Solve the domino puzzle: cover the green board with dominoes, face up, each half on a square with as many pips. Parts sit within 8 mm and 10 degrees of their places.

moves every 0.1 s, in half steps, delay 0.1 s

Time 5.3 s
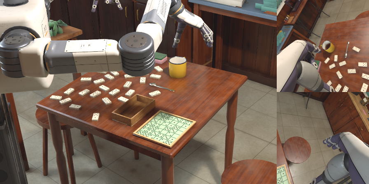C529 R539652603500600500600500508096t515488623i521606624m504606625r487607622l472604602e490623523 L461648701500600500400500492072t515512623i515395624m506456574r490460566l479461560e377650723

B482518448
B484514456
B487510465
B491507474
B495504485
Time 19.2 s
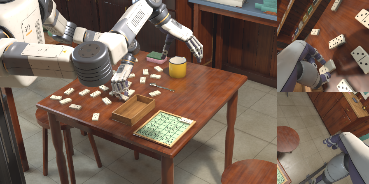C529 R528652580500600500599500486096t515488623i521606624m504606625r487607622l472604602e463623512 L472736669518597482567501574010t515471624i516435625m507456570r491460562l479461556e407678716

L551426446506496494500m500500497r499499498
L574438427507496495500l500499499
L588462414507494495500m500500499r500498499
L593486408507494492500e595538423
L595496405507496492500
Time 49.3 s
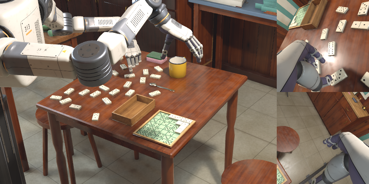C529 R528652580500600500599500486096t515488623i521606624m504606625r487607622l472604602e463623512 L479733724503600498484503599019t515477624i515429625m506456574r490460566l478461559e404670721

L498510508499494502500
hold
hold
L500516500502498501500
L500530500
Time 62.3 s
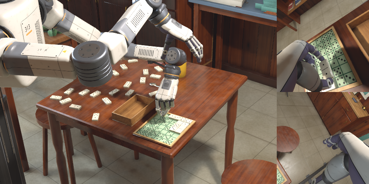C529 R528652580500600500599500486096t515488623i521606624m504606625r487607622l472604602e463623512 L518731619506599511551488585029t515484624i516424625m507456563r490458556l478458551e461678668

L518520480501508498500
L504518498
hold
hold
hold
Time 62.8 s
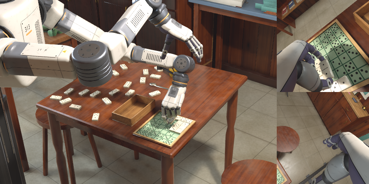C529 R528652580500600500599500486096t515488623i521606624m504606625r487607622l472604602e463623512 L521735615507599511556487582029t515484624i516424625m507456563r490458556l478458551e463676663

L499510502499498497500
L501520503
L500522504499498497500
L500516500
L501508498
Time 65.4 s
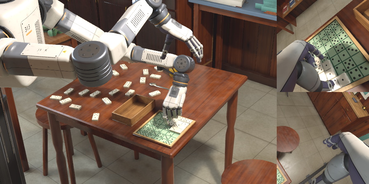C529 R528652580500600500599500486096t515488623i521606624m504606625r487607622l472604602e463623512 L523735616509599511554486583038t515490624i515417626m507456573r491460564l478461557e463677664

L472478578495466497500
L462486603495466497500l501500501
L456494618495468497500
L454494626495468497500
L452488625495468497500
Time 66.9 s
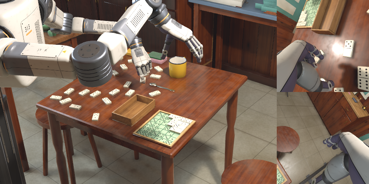C529 R528652580500600500599500486096t515488623i521606624m504606625r487607622l472604602e463623512 L490730702512599509468495595038t515490624i515417626m507456574r490460566l479461560e398668724

L451502626500466496500
L453502627501466494500
L453500627501468494500
L451500626501468494500
L450502628500466496500
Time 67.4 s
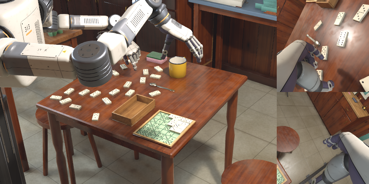C529 R528652580500600500599500486096t515488623i521606624m504606625r487607622l472604602e463623512 L478730734514598513442498582038t515490624i515417626m507456574r490460566l479461560e384667723

L451502626502466497500
L454502626503466495500e492494502
L453504623503468495500
L458510614503468495500
L465516595503466495500
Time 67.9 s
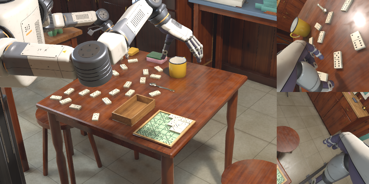C529 R528652580500600500599500486096t515488623i521606624m504606625r487607622l472604602e463623512 L466730763514597517423500564038t515490624i515417626m507456574r490460566l479461560e382667723

L475522569505468496500
L485526542504476498500
L493522521503484499500
hold
L502502501
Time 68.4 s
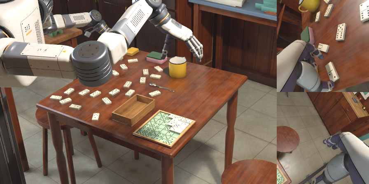C529 R528652580500600500599500486096t515488623i521606624m504606625r487607622l472604602e463623512 L460736779513597522410502544038t515490624i515417626m507456574r490460566l479461560e384669721

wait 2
L500500500
L500502500
L502516504
L505530507
L505532507
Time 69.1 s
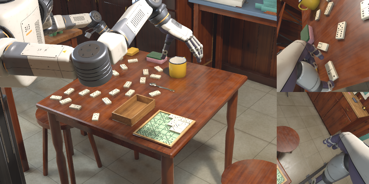C529 R528652580500600500599500486096t515488623i521606624m504606625r487607622l472604602e463623512 L460737780513597523410502544038t515490624i515417626m507456574r490460566l479461560e385669721

L504524505t500495500i500505500
L502512501
L500506500t500495500i500505500
Lt500496500i500504500
Lt500496500
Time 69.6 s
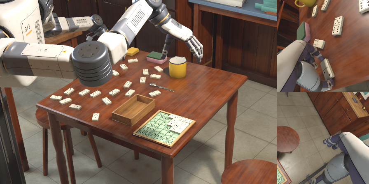C529 R528652580500600500599500486096t515488623i521606624m504606625r487607622l472604602e463623512 L461742781513597523410502544032t515486624i515422626m507456574r490460566l479461560e390671721

Lt501500500i500501500
Lt501495500i500505500m500500499r500500499l500500499
Lt501491499i501509498m500500497r500500497l500500497
L500494500t501488499i501511498
L500480500m500500497r500500497l501500497
L503462490t501486498i501511498m500500497r500500497l501499498
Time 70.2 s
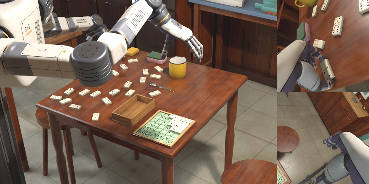C529 R528652580500600500599500486096t515488623i521606624m504606625r487607622l472604602e463623512 L461740781513597523410502543030t515485624i516425625m507456571r490460563l479461557e389671721

L510452471501502498500m500500497l501499498e455484502
L517454441m500500497r500500497l500500498e444488498
L528464406498504499500t501488499m500500497l500500498e440494489
L538478381m500500497r500499497l500500498
L542490370498504499500
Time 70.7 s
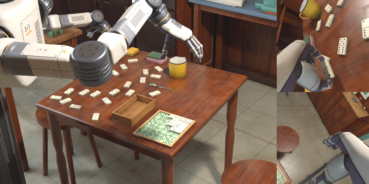C529 R528652580500600500599500486096t515488623i521606624m504606625r487607622l472604602e463623512 L466731767514596523411502545029t515485624i516425625m507456567r490460560l479460554e378668721

L543498363m500500497r500499498l500499498
L543500363499504497500
L544500362t500488498m500499498r500499498
L544500362
L543500363498502499500
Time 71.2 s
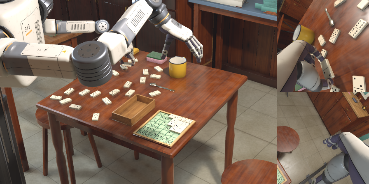C529 R528652580500600500599500486096t515488623i521606624m504606625r487607622l472604602e463623512 L478730729515596522412503547030t515485624i516425625m507455563r490459557l478459551e372671717

L543498363498504499500r500498499l500499499
L543500363498504499500
L543500363
L542500365498502499500
L543498363498504499500e551564451
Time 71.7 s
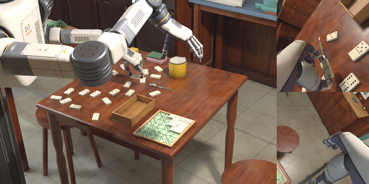C529 R528652580500600500599500486096t515488623i521606624m504606625r487607622l472604602e463623512 L487730699516596522413503549030t515485624i516425625m507455563r490457556l478458550e378679713

L543492363498504499500e558564443
L541484367e562560439
L541482367498502499500e567556435
L541486367498504499500e570554425
L542492365
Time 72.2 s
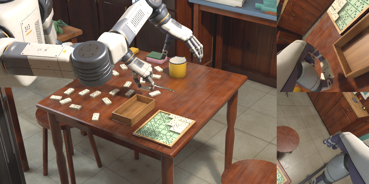C529 R528652580500600500599500486096t515488623i521606624m504606625r487607622l472604602e463623512 L499727661517596520414505552030t514485624i516425625m507455563r490457556l478458550e397697695

L543498363498504499500
L542506365
L543516368499504497500
L541518367
L542514365e562508411
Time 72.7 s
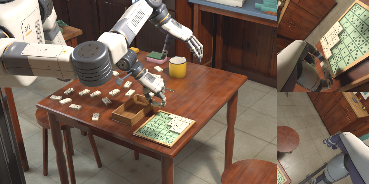C529 R528652580500600500599500486096t515488623i521606624m504606625r487607622l472604602e463623512 L509729631519596519416505554030t514485624i516425625m507455563r490457556l478458550e410704676

L541508367498504499500e577492440
L539506379e587480469
L532510399498504499500e583474483
L525516420e566476485
L516520447498502499500e537484484
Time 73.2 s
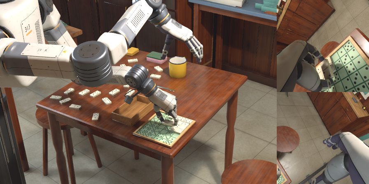C529 R528652580500600500599500486096t515488623i521606624m504606625r487607622l472604602e463623512 L519731601520596519417506556030t514485624i516425625m507455563r490457556l478458550e429702662

L508522474e512496491
L501518494
hold
hold
hold
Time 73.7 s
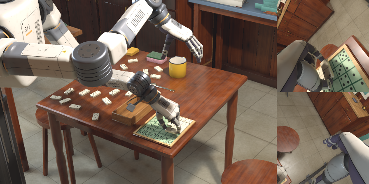C529 R528652580500600500599500486096t515488623i521606624m504606625r487607622l472604602e463623512 L520735596520596518418507556030t514485624i516425625m507455563r490457556l478458550e434700660

hold
L500510500
L499518502e502496508
L497520501e502496508
L499514502500498500500e502498504
L502508501
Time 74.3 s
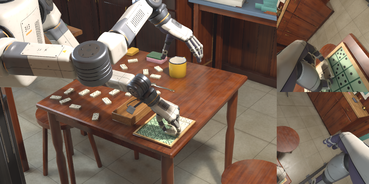C529 R528652580500600500599500486096t515488623i521606624m504606625r487607622l472604602e463623512 L520739596520596518417507556030t514485624i516425625m507455563r490457556l478458550e434700661

L504502505t501491499i500509499
Lt500497500i500503500
L502500504t500501500i500499500
Lt500503500i501497500
Lt500504500i500496500
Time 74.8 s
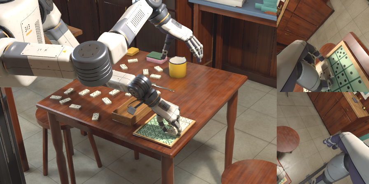C529 R528652580500600500599500486096t515488623i521606624m504606625r487607622l472604602e463623512 L521739597520596518417507555032t514486624i515422625m507455563r490457556l478458550e434700662

Li500497500
Lt500501500i500498500m500501504r500501502l500501501
Li500498500m500501506r500502506l501502505
Lm500500506r500501505l500502504
L503498499m500500506r500501503l501502506
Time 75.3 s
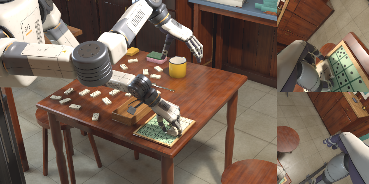C529 R528652580500600500599500486096t515488623i521606624m504606625r487607622l472604602e463623512 L521739597520596518417507555036t514489624i515419625m507456568r490459559l478460553e434700662

L505498496m500500505r500500502
L506498494l501501504
L506498494m500500502r500500502
Lr500500502
L499500502t501501500i500498500
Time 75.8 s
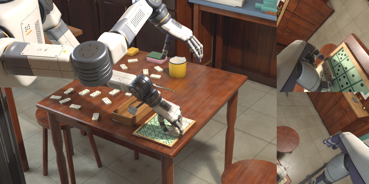C529 R528652580500600500599500486096t515488623i521606624m504606625r487607622l472604602e463623512 L522739596520596518417507556036t515489624i515418625m507456573r490459563l479461559e435700661

L495500504r500500502
L494492506
L496480502t500501500
L491472504499508502500r500501501
L480468511499520502500
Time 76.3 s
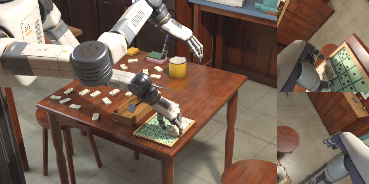C529 R528652580500600500599500486096t515488623i521606624m504606625r487607622l472604602e463623512 L521736597520596518417507556038t515490624i515417625m507456574r490459565l479461559e435700661

L462470522498538503500t500488500i500512500
L446478531497552505500
L436486535496562507500t500493500i500507500
L434494536496566507500t500496499i500504499r500500499
L434498536496566507500t500498500i500502500r499500500
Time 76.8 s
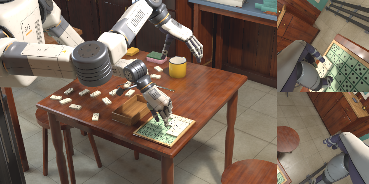C529 R528652580500600500599500486096t515488623i521606624m504606625r487607622l472604602e463623512 L510730603522597508445505583023t515480624i515427625m507456574r490460566l479461559e434695679

L433498538498566508500t500499500i500503500
L434498536498566508500t500495499i500507499m500500498r500500498l500499499
L436496535498566508500t500499500i500501500m499500500r500500501l500499500
L436496535500566509500t500494499i500505499m500500499r500500499l500500499
L435494534502566508500t500502501i500497501m500500502r500500501l500500501
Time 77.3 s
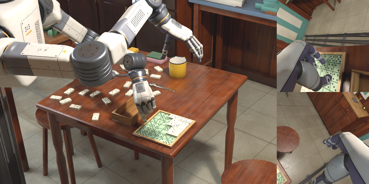C529 R528652580500600500599500486096t515488623i521606624m504606625r487607622l472604602e463623512 L491730612516599495503505600016t515475624i515432625m506456573r490460565l479461559e435681701

L435494534502568508500
L435498534502568508500
L436500535502566508500t500501500
L435502534505566507500
L435502534506568506500
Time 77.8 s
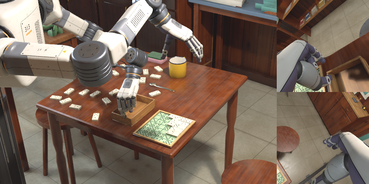C529 R528652580500600500599500486096t515488623i521606624m504606625r487607622l472604602e463623512 L476729619507599490552504585019t515477625i516430626m507456574r490460566l478461560e437676705

L436502532506568506500
L436502532506566506500
L433500533507566504500
L433502533508566502500
L436506532508566502500
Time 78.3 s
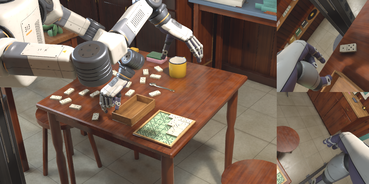C529 R528652580500600500599500486096t515488623i521606624m504606625r487607622l472604602e463623512 L459729628500600493590503544019t515477624i516430626m507456574r490460566l478461560e439674705

L437514531508562502500
L438522529506554501500
L447526525504542500500
L462526518503530502500
L480520511502518501500
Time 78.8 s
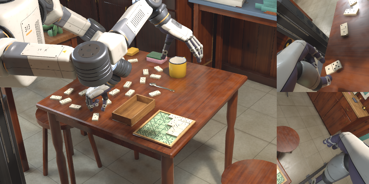C529 R528652580500600500599500486096t515488623i521606624m504606625r487607622l472604602e463623512 L445733635497600499600503499019t515477624i516430626m507456574r490460566l478461560e440675704

hold
L500504500
hold
hold
L500516500502500501500
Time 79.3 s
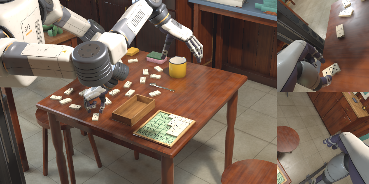C529 R528652580500600500599500486096t515488623i521606624m504606625r487607622l472604602e463623512 L443735636497600500600503494019t515477624i516430626m507456574r490460566l478461560e439676704

L498532499
L497534501
L498524499t500495500i500506500
L500512500
L500506500t500495500i500506500
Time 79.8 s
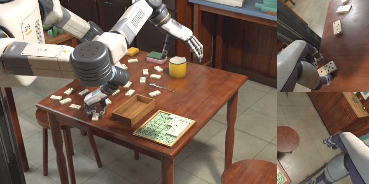C529 R528652580500600500599500486096t515488623i521606624m504606625r487607622l472604602e463623512 L443741636496600500600504494016t515475624i516432626m507456574r490460566l478461560e439678702

Lt500495500i500504500
hold
Lt500498499i500503499
Lt500493498i501508498m500500498r500500499l501500499
Lt500489497i501511496m500500497r500500497l501500497
L500494500502500501500t501487497i502511497m500500497
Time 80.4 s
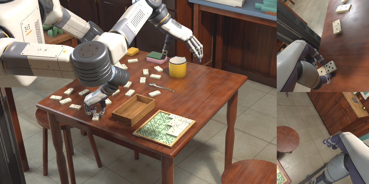C529 R528652580500600500599500486096t515488623i521606624m504606625r487607622l472604602e463623512 L443742636497600500600503494012t515474624i516438625m507456573r490460565l479461558e439678702

L500480500m500500497r500500497l501500497
L507464495500494500500t501487497m500500497r500500497l501500498
L521452487499480502500i501511497m500500497l500500498
L536452477499464502500m500500497r500500497l500500498
L549460470499448502500
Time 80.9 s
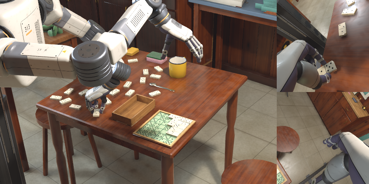C529 R528652580500600500599500486096t515488623i521606624m504606625r487607622l472604602e463623512 L445734634496600500600504502011t515472624i516437626m507456569r490460561l479461555e440676703

L554470466499438502500m500500497r500499497l500499498
L557476464499434502500
L557484464499434502500m500500497l500499498
L560494463499434502500
L558498462499436502500m500499498r500499499l500499499
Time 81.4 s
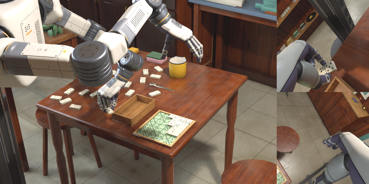C529 R528652580500600500599500486096t515488623i521606624m504606625r487607622l472604602e463623512 L459728625495600498584505553011t515472624i515437626m507456565r490459558l478459552e440675703

L559500460497436501500
L559500460497436501500
L561500461497434501500m500500499r499499499
L560500463498436499500
L558502462498436499500
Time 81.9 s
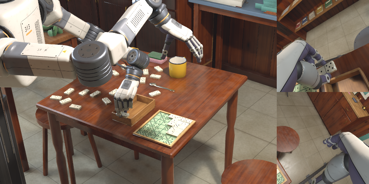C529 R528652580500600500599500486096t515488623i521606624m504606625r487607622l472604602e463623512 L474728615496600494543507590011t515472624i515437626m507455563r490458556l478459551e439678701

L558504462497434498500
L558506462497434498500
L558508462499434497500
L557510461499436497500
L558508459498436496500
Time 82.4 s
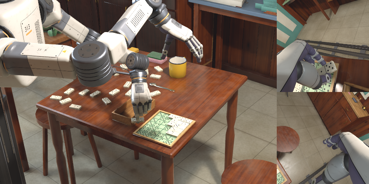C529 R528652580500600500599500486096t515488623i521606624m504606625r487607622l472604602e463623512 L490729606500600491487509599011t515472624i515437626m507455563r490458556l478458551e437683698

L558506459498436496500
L558504459499434497500
L558502459499434497500
L558504459499438497500
L559506460499446497500
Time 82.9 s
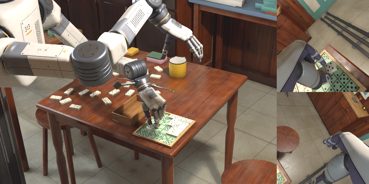C529 R528652580500600500599500486096t515488623i521606624m504606625r487607622l472604602e463623512 L505730596506599491437511577011t515472624i515437626m507455563r490458556l478458551e436692685

L558508462500458496500
L556514463502470497500
L543518469501482498500
L522522485
L506518497
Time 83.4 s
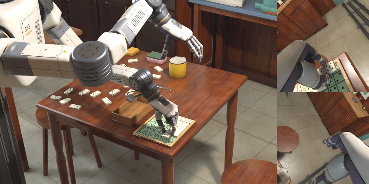C529 R528652580500600500599500486096t515488623i521606624m504606625r487607622l472604602e463623512 L518734587509599493418512556011t515472624i515437626m507455563r490458556l478458551e438697665

hold
L500502500501500498500
hold
hold
L500510500502498501500
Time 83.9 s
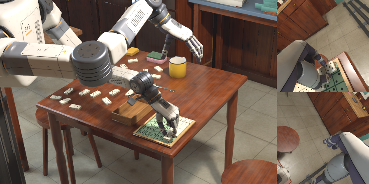C529 R528652580500600500599500486096t515488623i521606624m504606625r487607622l472604602e463623512 L518735588510599493418512556011t515472624i515437626m507455563r490458556l478458551e437698665

L500518500503496502500
L499518497
L501512498t501491498i501509497r500499500
L500508500t500497499i500503499
Lt500501500i500499500r500501500
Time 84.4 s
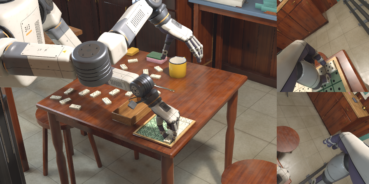C529 R528652580500600500599500486096t515488623i521606624m504606625r487607622l472604602e463623512 L518739587509599495417511554011t515473624i515437625m507455563r490458556l478458551e437698663

Lt500503500i500497500r500501500
L500500500t500504500i500496500
hold
Lt500501500i500496500m500501503r500501502l500501501
Lt500499500m500501505r500500503
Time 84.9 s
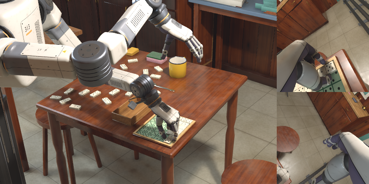C529 R528652580500600500599500486096t515488623i521606624m504606625r487607622l472604602e463623512 L518739587509599495417511554018t515477624i515433626m507455563r490458557l478459551e437698664

L501500498l500500501
L502498497r500500502l501500502
L505498496m500500502r500500502l500500503
L506498497m500500504l500500503
Lr500500502l500500502
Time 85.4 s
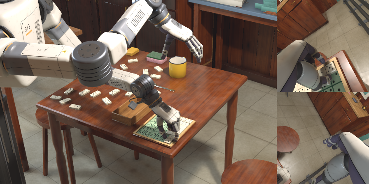C529 R528652580500600500599500486096t515488623i521606624m504606625r487607622l472604602e463623512 L519739587509599495417510554017t515476624i515430626m507456569r490459561l478459555e437698663

L503500499r500500502
L500500500t500501500i500499500m499500502r500501503l500500501
L496498502m499500502r500501503l500500502
L495490504r500501503
L495480504t500501500m500500502
L497472510500506500500
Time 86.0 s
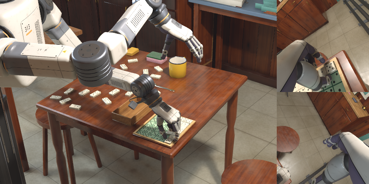C529 R528652580500600500599500486096t515488623i521606624m504606625r487607622l472604602e463623512 L518738587509599495417510554019t515477624i515429626m506457573r490460565l478459558e437698663

L498468524500520500500l501502502
L496472551501538503500t500512500i500489500
L493478581502556504500t500513500i500488500l501501501
L489486604502566504500
L488492615501570503500
